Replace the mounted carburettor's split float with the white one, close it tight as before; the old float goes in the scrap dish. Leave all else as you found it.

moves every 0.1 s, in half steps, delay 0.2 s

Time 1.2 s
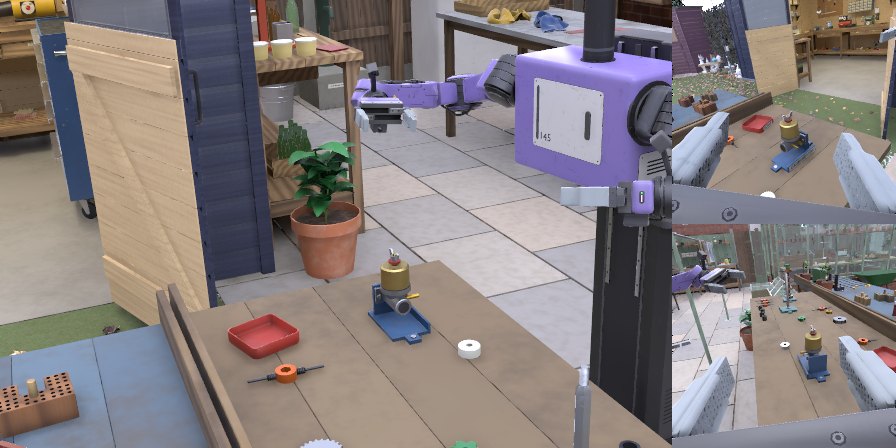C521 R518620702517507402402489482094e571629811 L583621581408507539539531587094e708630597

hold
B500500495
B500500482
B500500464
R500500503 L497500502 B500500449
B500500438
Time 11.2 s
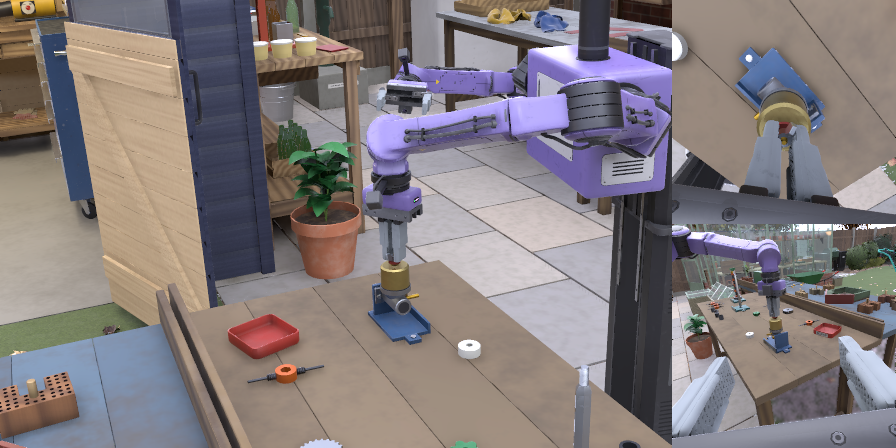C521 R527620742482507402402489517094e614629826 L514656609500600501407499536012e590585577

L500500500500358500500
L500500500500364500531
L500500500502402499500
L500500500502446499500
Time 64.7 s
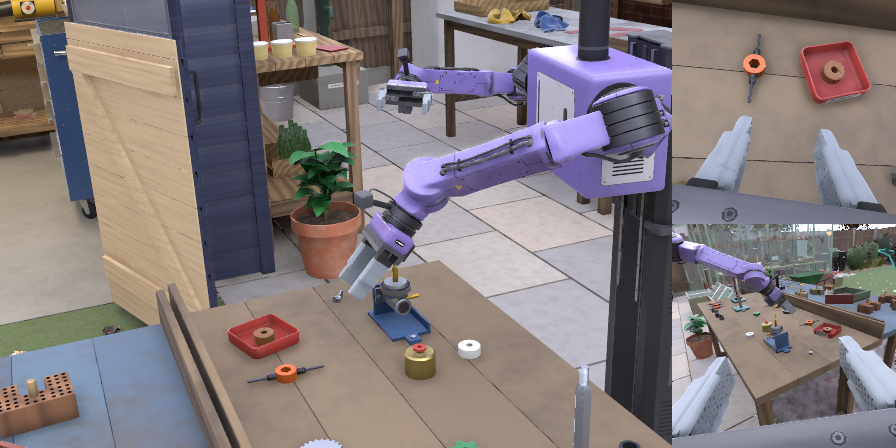C521 R527620742482507402402489517094e614629826 L499660586438576483472499596056e607589568

L634514470501476494500
L630526472501476494500
L626536475502476493500e628674506
L615552478502476493500
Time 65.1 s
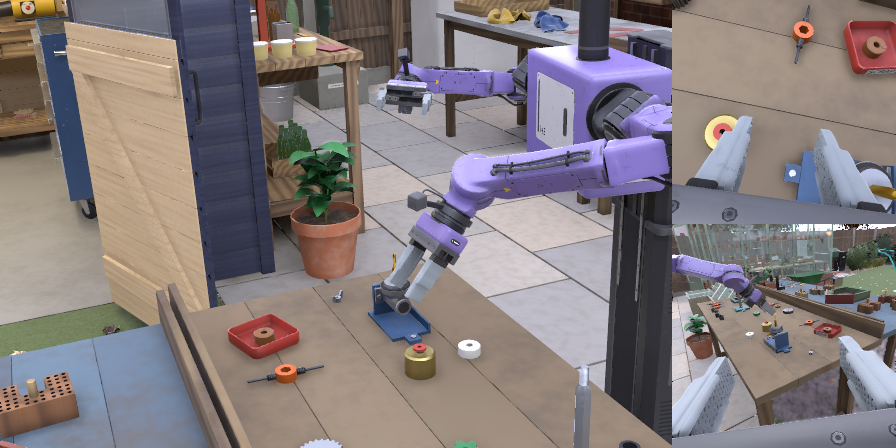C521 R527620742482507402402489517094e614629826 L521661581443578475459499591056e629605562

L602564477501476494500
L575568480499480496500
L548562487499484496500
L522540494
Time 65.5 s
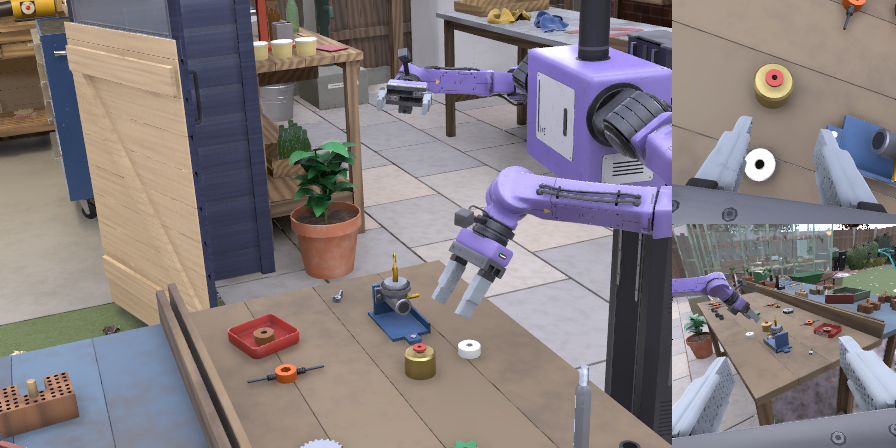C521 R527620742482507402402489517094e614629826 L538670578448580470448499586056e646628567

L509522496
L503508498
hold
hold
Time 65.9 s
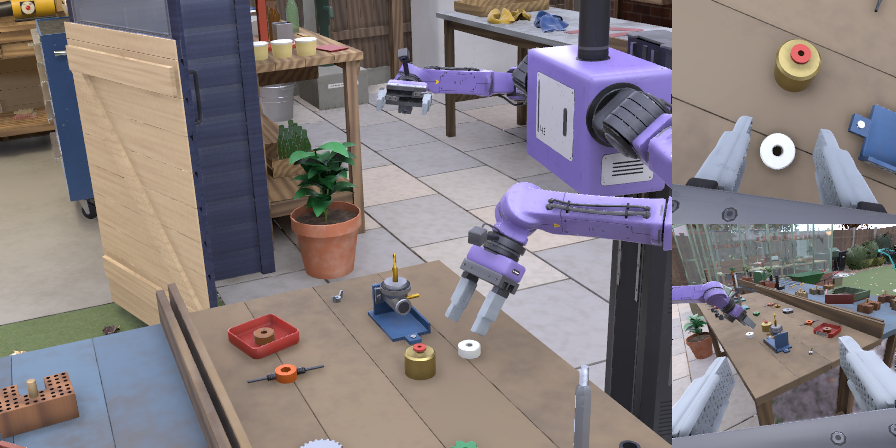C521 R527620742482507402402489517094e614629826 L540676577450580467445500583056e647629568

hold
L500516500500500500497
L498530501
L498544501500500500497
L498550501
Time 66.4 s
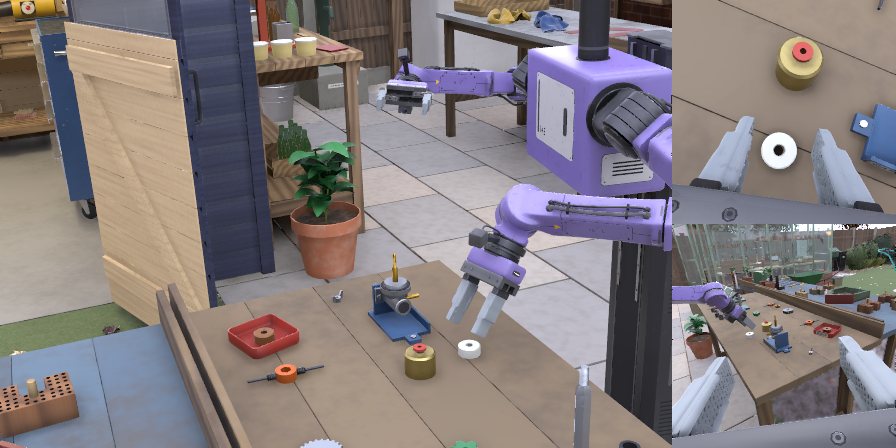C521 R527620742482507402402489517094e614629826 L541678577450580467445500583053e647629568

L500546500
L500538500
L502524499
hold
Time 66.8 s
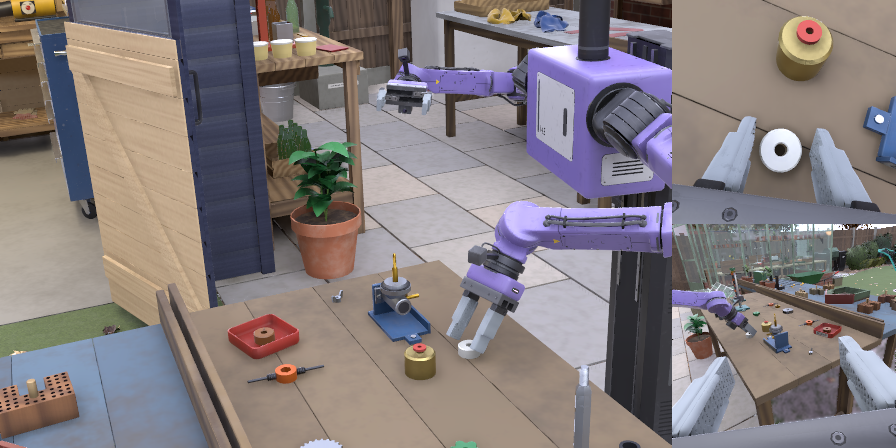C521 R527620742482507402402489517094e614629826 L540685577450580467445500583050e646629567

hold
L500500500500500500497
hold
hold
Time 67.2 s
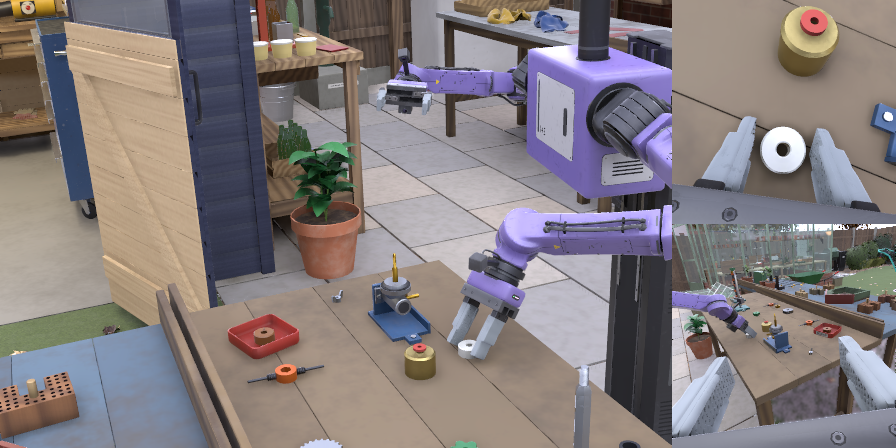C521 R527620742482507402402489517094e614629826 L541687577450580467445500583050e646629567

L500500500500500500497
hold
L500500500500500500497
hold
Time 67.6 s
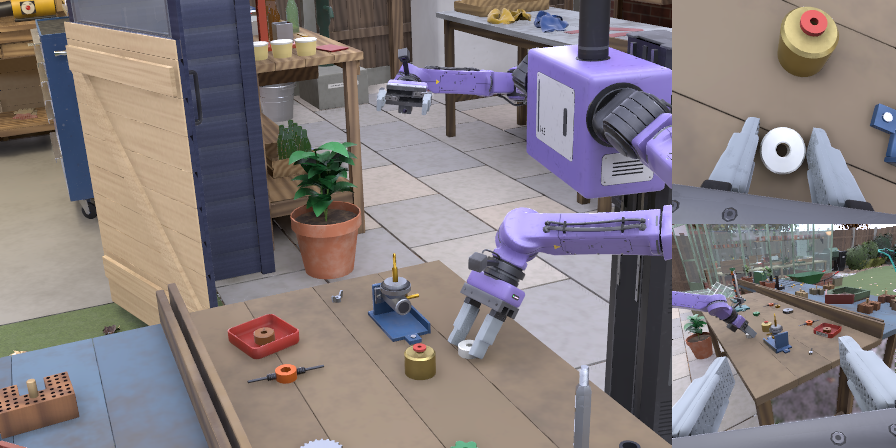C521 R527620742482507402402489517094e614629826 L540687577450580467445500583044e646629567

L501500502500500500497
hold
L500500500500500500497
L500500500
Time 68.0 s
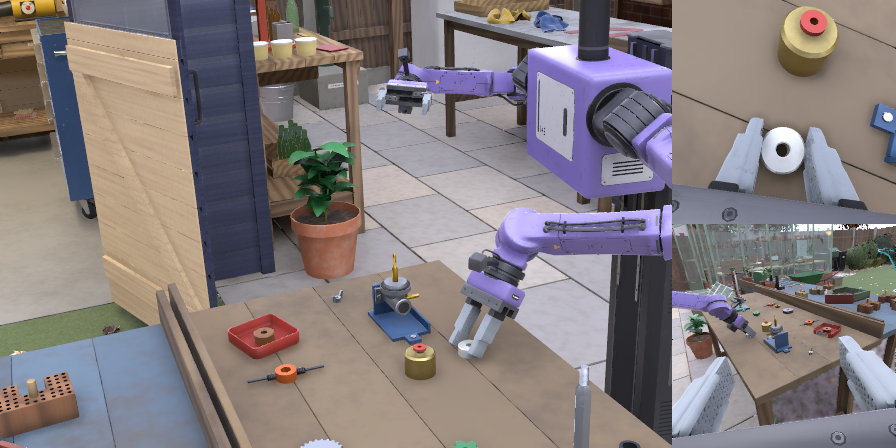C521 R527620742482507402402489517094e614629826 L540687577450580467445500583038e646629567

hold
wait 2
L500478500
L498454501
L496422505500506500500
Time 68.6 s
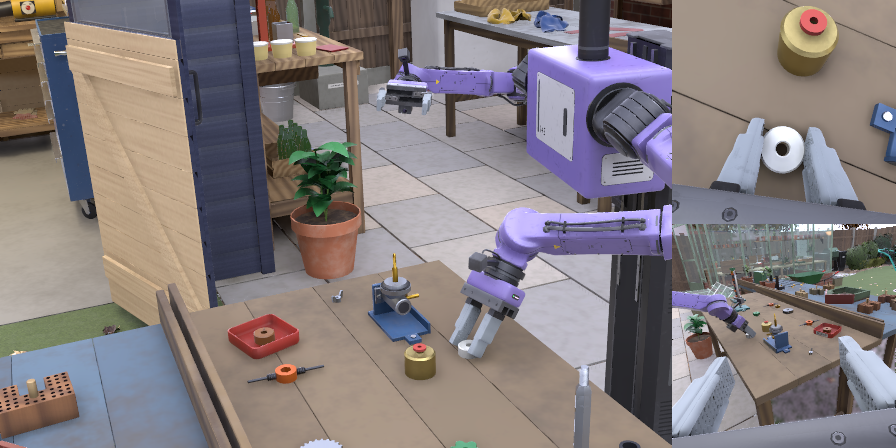C521 R527620742482507402402489517094e614629826 L540686577450580467445500583037e646629567

L488398511500514500500
L476386525500520500500
L464384539500524500500
L447394556499524498500
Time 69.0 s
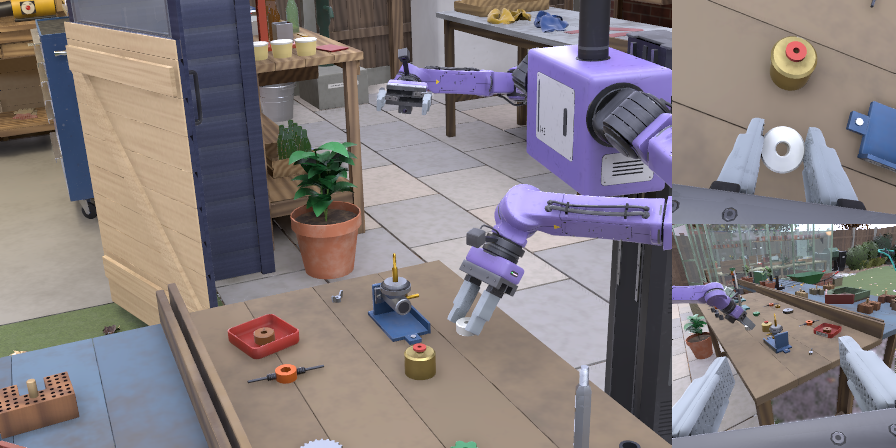C521 R527620742482507402402489517094e614629826 L539671579448580470450500587037e646627567

L435408570499524498500
L423426581500524500500
L418442587500524500500
L415460591500522500500
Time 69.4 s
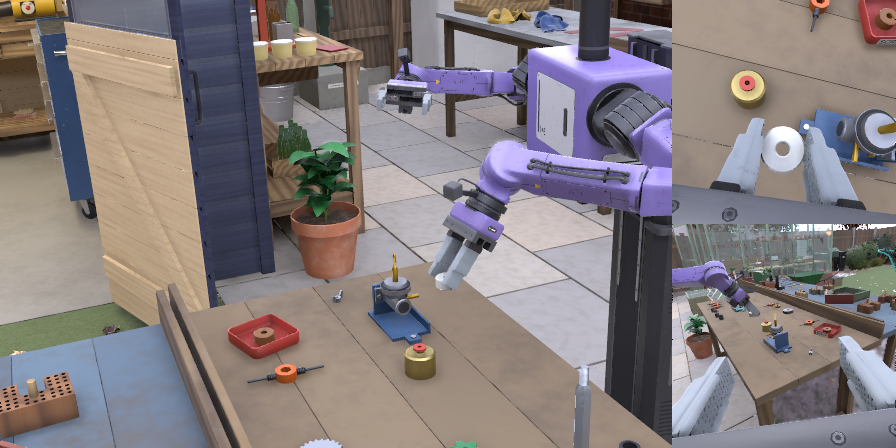C521 R527620742482507402402489517094e614629826 L529655589445580477463501593037e633611562

L415472591501522502500
L427484580503518500500
L444492563503516500500
L465498538
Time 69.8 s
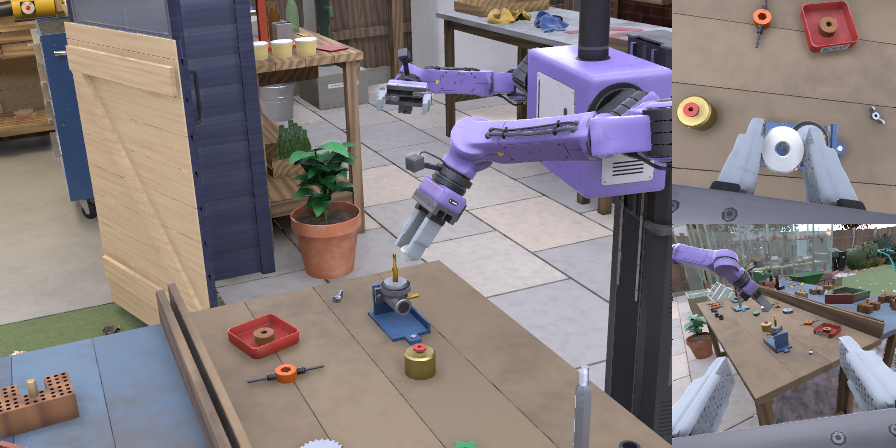C521 R527620742482507402402489517094e614629826 L515649604443580484474501597037e615588566

hold
hold
hold
hold
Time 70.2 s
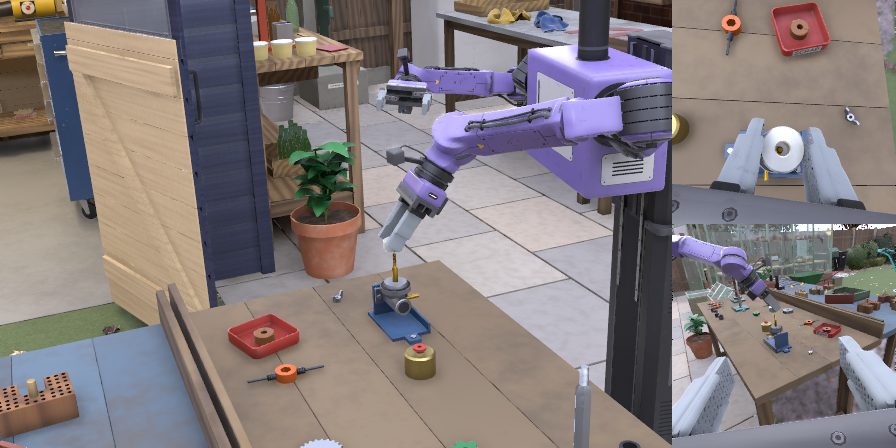C521 R527620742482507402402489517094e614629826 L511649608442581487478500598037e609585569

L500518500
L502536499
L502552499
L500558500
L500558500
